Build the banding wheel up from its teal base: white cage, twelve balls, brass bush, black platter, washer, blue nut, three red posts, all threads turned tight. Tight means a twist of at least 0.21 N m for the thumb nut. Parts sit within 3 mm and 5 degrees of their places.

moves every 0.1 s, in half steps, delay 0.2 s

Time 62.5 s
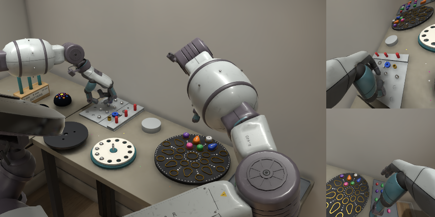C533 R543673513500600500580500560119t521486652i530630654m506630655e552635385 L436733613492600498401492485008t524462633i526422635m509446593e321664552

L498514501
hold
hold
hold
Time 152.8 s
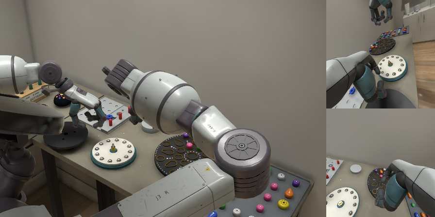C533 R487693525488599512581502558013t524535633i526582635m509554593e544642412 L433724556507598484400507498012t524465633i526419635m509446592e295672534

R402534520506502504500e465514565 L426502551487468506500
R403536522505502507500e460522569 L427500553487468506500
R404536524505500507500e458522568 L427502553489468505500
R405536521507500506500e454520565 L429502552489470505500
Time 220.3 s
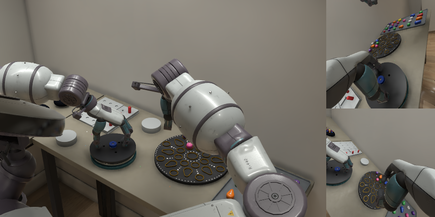C533 R510684510500600500525500597013t524535633i526582635m509554593e555646382 L457729540500600500403500477069t522491654i533400655m509403655e318669551

Lt500490500i500512500m500511500
Lt500490500i500512500m500511500
Lt500489500m500505500
Lt500489500i500507500m500505500
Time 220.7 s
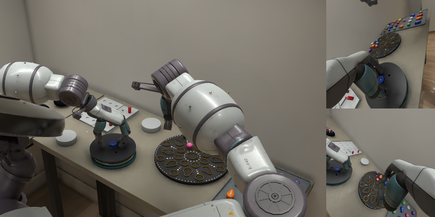C533 R510684510500600500525500597013t524535633i526582635m509554593e555646382 L457729540500600500403500477043t522478654i534414655m509417655e318669551

Lt500488500i500505500m500500499
Lt500499499i500502499m500502499
Lt500493498i499505498m500506498
Lt501484494i498510496m500511496
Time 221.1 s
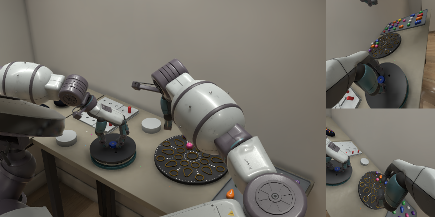C533 R510684510500600500525500597013t524535633i526582635m509554593e555646382 L457728540500600500403500477023t522466654i534423655m509422655e318669551

Lt502476492i498514495m499514494
Lt503471489i498517494m499516492
Lt503470489m499517492
Lt504469488i497519493m499518492
Lt504469488
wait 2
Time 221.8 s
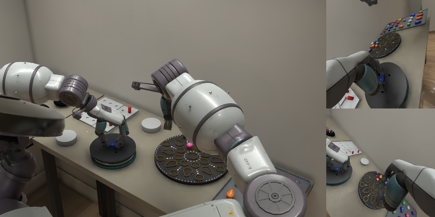C533 R510684510500600500525500597013t524535633i526582635m509554593e555646382 L457729540500600500403500477016t521462652i535425654m509425654e318669551

L499498498498502501500
L499498498498516501500
L499500498500530500500
L499498498500536500500
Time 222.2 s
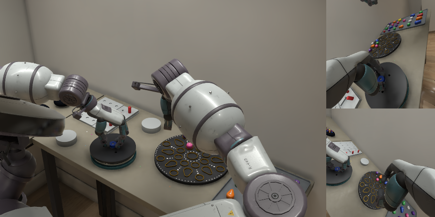C533 R510684510500600500525500597013t524535633i526582635m509554593e555646382 L457729540500600500403500477016t522462652i535425654m508426653e318669551

L499498498500538500500
L499498498500538500500
L499498498500538500500t500469488i495520493m500514494
L499498498500538500500
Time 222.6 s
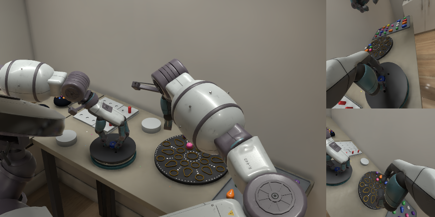C533 R510684510500600500525500597013t524535633i526582635m509554593e555646382 L457729540500600500400500501015t525462652i535425654m507427653e318669551

L498498496500538500500
L499498498500528500500
L499498498500520500500t497469488i496522492
L498498496500516500500
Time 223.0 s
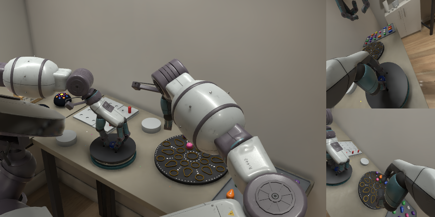C533 R510684510500600500526500597013t524535633i526582635m509554593e555646382 L457729540500600500403500525015t526461652i534424655m507428654e321667552

L497498497501514502500t494469488m501512494
L497500499501514502500
L499500498501514502500
L497498497500514500500
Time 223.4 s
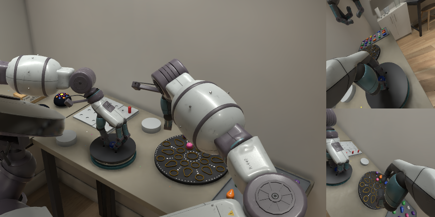C533 R510684510500600500525500597013t524535633i526582635m509554593e555646382 L458729540501600500408501539015t527461652i533423655m507428654e323666553

L497500497500514500500t493469487i498522491
L497500499501514502500
L497500499501514502500t492469487
L497500499501514502500
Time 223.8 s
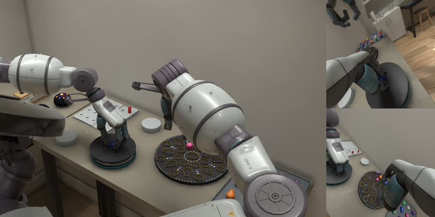C533 R510684510500600500525500597013t524535633i526582635m509554593e555646382 L458729540501600500412501547016t527462652i533424655m509428654e324666554

L497498499500516500500
L497498499500526500500t491469487i495520492
L497500499501534502500e527496512
L497500499501528502500
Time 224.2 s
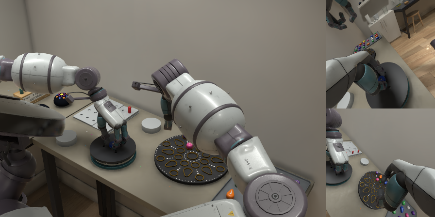C533 R510684510500600500525500597013t524535633i526582635m509554593e555646382 L458729540501600500417501556015t527462652i535425655m509428654e326665555

L498498501499520503500t490470488
L498498501498516501500
R498502501 L498500501502494499500t489470487
R500502500
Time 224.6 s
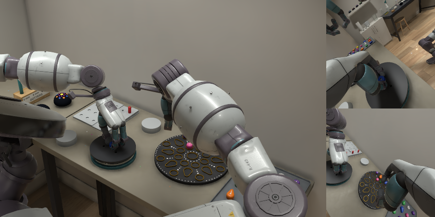C533 R510684510500600500525500597013t524535633i526582635m509554593e555647382 L458729540500600499428500570015t527461652i534425655m509428654e331664556

Lt488470487
R500500500
hold
Lt494484495i498510497m500507497
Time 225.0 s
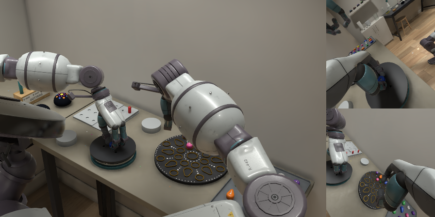C533 R510684510500600500525500597013t524535633i526582635m509554593e555647382 L458729540501600500426500567015t525462652i534425655m509427654e330664556

Lt501500500i500501500m500501500
L500500500t501500500i500499500m500499500
Lt500501500
Li499500500m500499500
Lt499501500i500499500m500499500
